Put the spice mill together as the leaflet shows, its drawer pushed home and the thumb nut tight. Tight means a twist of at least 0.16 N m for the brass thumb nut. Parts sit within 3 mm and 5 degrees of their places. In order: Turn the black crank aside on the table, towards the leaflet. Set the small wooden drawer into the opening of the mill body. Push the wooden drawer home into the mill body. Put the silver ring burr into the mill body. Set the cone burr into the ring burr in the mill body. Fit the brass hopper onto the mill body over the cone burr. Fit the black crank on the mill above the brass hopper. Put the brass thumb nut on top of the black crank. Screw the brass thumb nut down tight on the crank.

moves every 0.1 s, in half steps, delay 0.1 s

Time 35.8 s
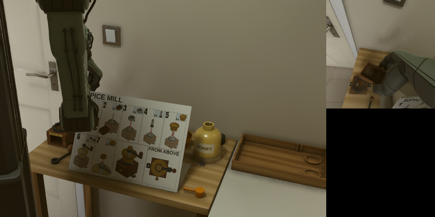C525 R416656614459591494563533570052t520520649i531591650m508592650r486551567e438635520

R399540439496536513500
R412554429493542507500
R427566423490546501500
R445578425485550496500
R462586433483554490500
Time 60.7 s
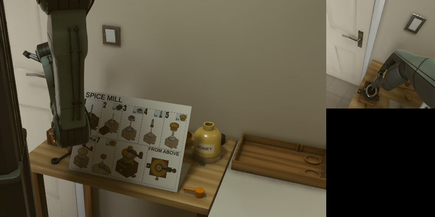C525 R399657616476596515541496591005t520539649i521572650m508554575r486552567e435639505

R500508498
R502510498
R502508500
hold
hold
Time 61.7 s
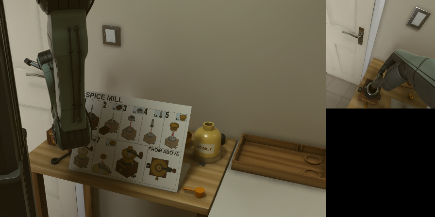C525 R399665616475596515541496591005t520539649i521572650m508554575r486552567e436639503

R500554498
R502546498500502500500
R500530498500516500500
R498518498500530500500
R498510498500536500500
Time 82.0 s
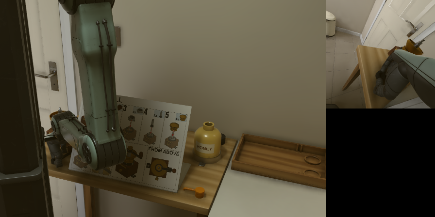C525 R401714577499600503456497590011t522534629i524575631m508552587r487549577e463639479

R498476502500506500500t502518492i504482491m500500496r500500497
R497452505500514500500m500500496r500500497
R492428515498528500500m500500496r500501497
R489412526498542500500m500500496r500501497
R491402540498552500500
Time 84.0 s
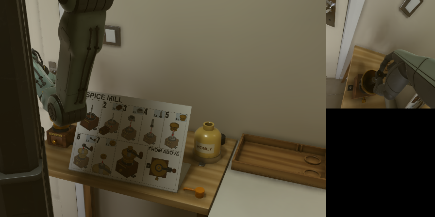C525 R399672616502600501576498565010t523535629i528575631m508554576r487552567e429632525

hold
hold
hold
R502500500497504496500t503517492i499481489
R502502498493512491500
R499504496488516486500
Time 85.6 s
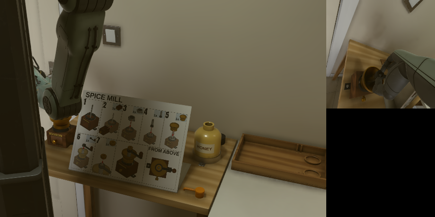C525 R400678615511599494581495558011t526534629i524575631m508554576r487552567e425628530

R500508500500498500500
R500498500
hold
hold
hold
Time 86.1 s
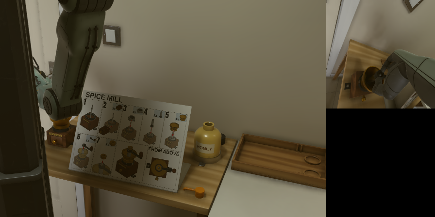C525 R400678615511599494581495559011t526534629i524575631m508554576r487552567e425629529

hold
Rt499517492
hold
R502500500498500500500
R502500500498496500500
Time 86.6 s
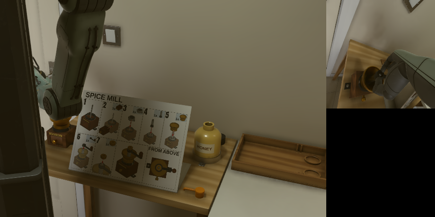C525 R400678615511599494581495559011t525534629i524575631m508554576r487552567e425629529

R504502499500486500500
R506502499500478500500
R504502501500484500500
R503502504500498500500
R500504502500514500500
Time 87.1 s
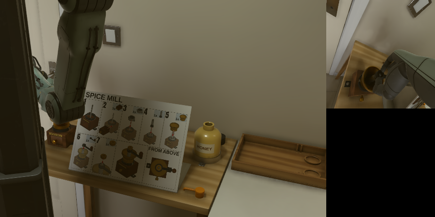C525 R400678615511599495574496568011t525534629i524575631m508554576r487552567e427630527

R498504500500526500500
R498502500500532500500
R498502498500530500500
R499500496500518500500
R501498496500502500500
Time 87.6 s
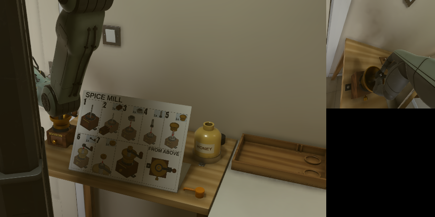C525 R399679615509599493587496549011t524534629i524575631m508554576r487552567e423627532

R502498498500486500500
R504500497500474498500
R506500499500468498500
R506500501500476500500
R504502499500500500500t499518492
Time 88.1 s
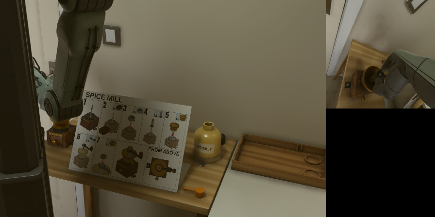C525 R400678615511599494577495564011t525534629i524575631m508554576r487552567e426629528

R502500498500518500500
hold
R502500500
hold
R502500498
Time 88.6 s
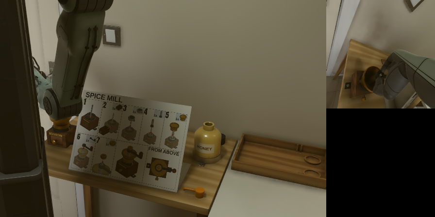C525 R400679615510599494581496559011t524534630i524575631m508554576r487552567e425629529

hold
R502502500
R502504500
R502506498
R502506498
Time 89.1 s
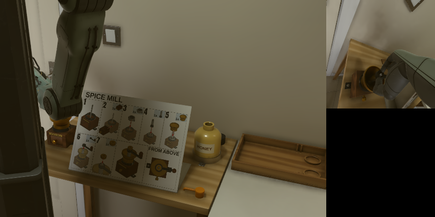C525 R400679615510599494581496559011t524534629i524575631m508554576r487552567e425629530

R502506500t499517492
R502508500
R502506500500492500500
R502504498500488500500
R502502498500492500500
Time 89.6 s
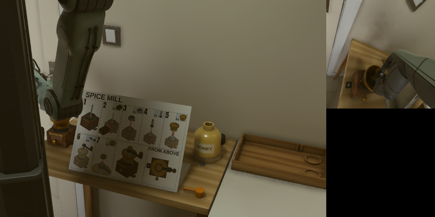C525 R400681615510599494579496562011t524534629i524575631m508554576r487552567e425629529

hold
hold
R504502499500488500500
R504502499500476500500
R504502499500482500500
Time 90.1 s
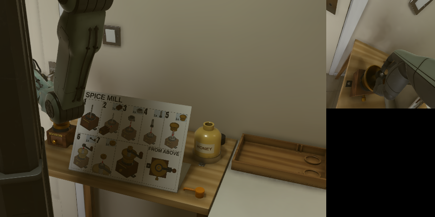C525 R400681615511599495573496568011t523534629i523575631m508554576r487552567e427630527

hold
hold
R500500500
hold
hold
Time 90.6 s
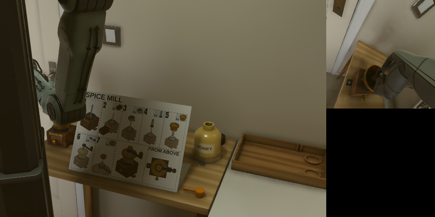C525 R400681615511599495569496572011t523534629i523575631m508554576r487552567e428631525

hold
hold
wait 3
Rt499516493
Rt500508497i502491496
R504502497t501500500i500499500
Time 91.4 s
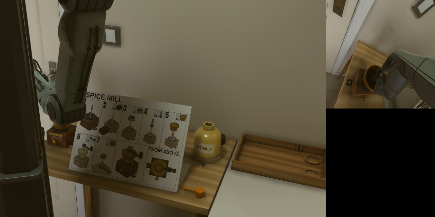C525 R400681615511599495569496572011t522534629i523575631m508554576r487552567e428631525

Rt501499500i500501500
R504498499t500499500
R504480501t499499500i500501500
R505454505500498500500t499498500i500501500
R510426517503492504500t499494499i499505499m500500501r500499501
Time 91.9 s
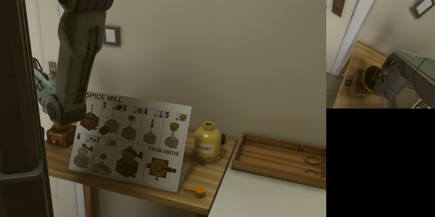C525 R400678615511599495569496572014t523532630i523577632m508554576r487552567e429631525

R522412529503486506500t500492501i499509499m500499506r500498506
R541412545505478505500t500492500i499510499m500498509r500499507
R558418557505472505500t499496499m500498509r500500508
R572424557502470502500t500500499m500500507r500499506
R578428552502470498500m500501505r500498505
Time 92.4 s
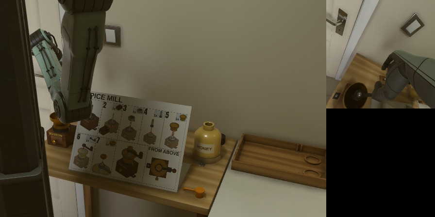C525 R411655626507600500554496584027t522523629i522588630m508551586r487550575e433631529

R573426546499476496500t500501500
R566422541497486494500r500500502
R556428537495494495500r500500501
R545436534497500494500
R536446529499504496500
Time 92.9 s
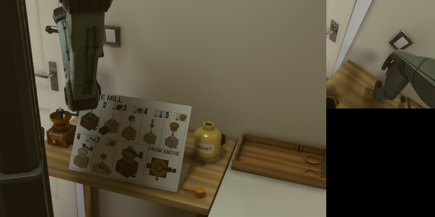C525 R429635638510599499541497591027t522524629i522588630m508553589r487548579e438627540

R530456526500506498500
R523466521
R516472516502504498500
R512480511
R507488507500504500500
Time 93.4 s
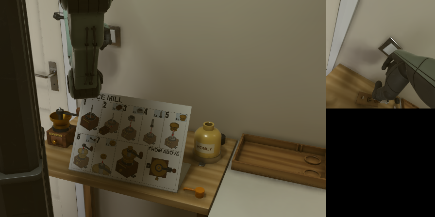C525 R436625645512599499544496590027t522524629i522588630m508553589r487548580e438621550

R505494503500502500500
hold
hold
hold
B496500502
B485500508
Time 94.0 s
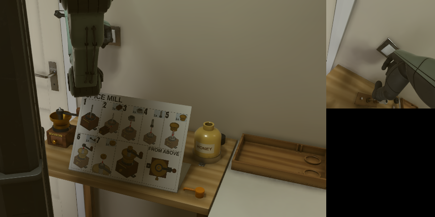C525 R437623645512599499545496589027t522524629i522588630m508553589r487548580e438620552

B471500515
B461499521
R483498496 B456499525
B458499523
B467499517
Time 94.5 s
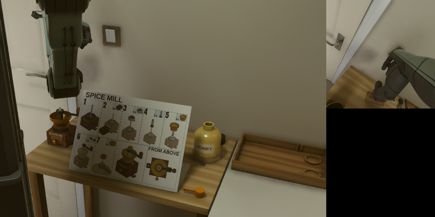C525 R411624641512599499539496592027t522524629i522588630m508553589r487548580e419620547

R512500501 B480500510
B493500501
B499500497
B497500493
B492500490
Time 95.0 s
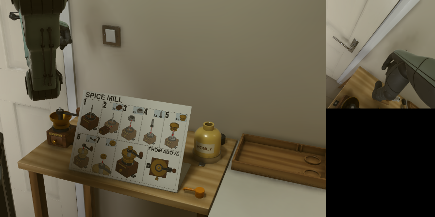C525 R397624637512599500537496593027t522524629i522588630m508553589r487548580e407620544

B489500486
B487500483
B484500479
R506500501 B481500476
B479500472
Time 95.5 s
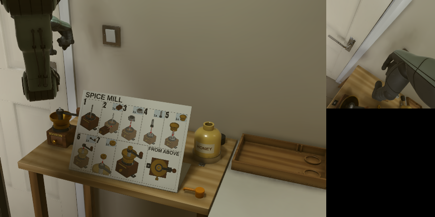C525 R400623636512599499542496591027t522524629i522588630m508553589r487548580e405620542

B477501469
B474501466
R500500498 B471501464
B469501461
B467501457
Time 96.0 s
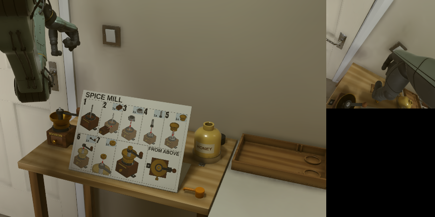C525 R406623632512599498552496585027t522524629i522588630m508553589r487548580e400620539

B465501455
B463502452
R500500500 B461502449
B459502448
B457502446
